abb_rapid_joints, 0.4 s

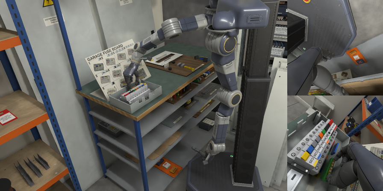R joints -35 88 121 66 -60 -65 -107, 583 -59 924, 0 0 -100, 52 85 0, 27, tips 15 18 124, 15 75 125, 6 44 73, -10 40 65, -21 39 58. L joints 38 -10 2 17 70 -37 47, 171 92 513, 72 -58 -38, 49 6 87, 96, tips 15 12 123, 21 -106 124, 4 -106 125, -13 -107 122, -28 -104 102. Torso joints 661. Base. Camera 162 1231 1616, 23 -84 -50, -97 -21 -10
T_ROB_R: MoveAbsJ [-35.3,88.2,121.4,66.5,-60.2,-65.1,-106.7], vmax, fine, tool0;
T_ROB_R: g_MoveTo 26.7;
T_ROB_R: Set_thumb [15.4,17.7,123.8];
T_ROB_R: Set_index [15.2,75.3,125.0];
T_ROB_R: Set_middle [6.1,43.6,72.6];
T_ROB_R: Set_ring [-9.7,40.2,64.6];
T_ROB_R: Set_little [-21.5,39.3,58.3];
T_ROB_L: MoveAbsJ [37.6,-9.7,2.3,17.2,70.1,-37.0,46.9], vmax, fine, tool0;
T_ROB_L: g_MoveTo 96.0;
T_ROB_L: Set_thumb [15.1,12.0,123.1];
T_ROB_L: Set_index [21.1,-105.7,124.2];
T_ROB_L: Set_middle [4.0,-106.2,125.3];
T_ROB_L: Set_ring [-12.5,-106.9,121.6];
T_ROB_L: Set_little [-28.1,-104.4,102.2];
Set_torso [661.0];
Set_base [0.0,0.0,0.0];

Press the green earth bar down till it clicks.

T_ROB_R: MoveAbsJ [-33.5,85.9,123.1,63.1,-60.2,-63.3,-106.9], vmax, fine, tool0;
T_ROB_R: g_MoveTo 31.9;
T_ROB_R: Set_thumb [15.3,15.4,124.2];
T_ROB_R: Set_index [14.5,80.1,125.8];
T_ROB_R: Set_middle [6.4,43.6,74.4];
T_ROB_R: Set_ring [-9.8,40.6,66.3];
T_ROB_R: Set_little [-21.3,38.6,59.4];
T_ROB_L: MoveAbsJ [37.7,-9.6,1.6,17.2,70.1,-36.9,47.5], vmax, fine, tool0;
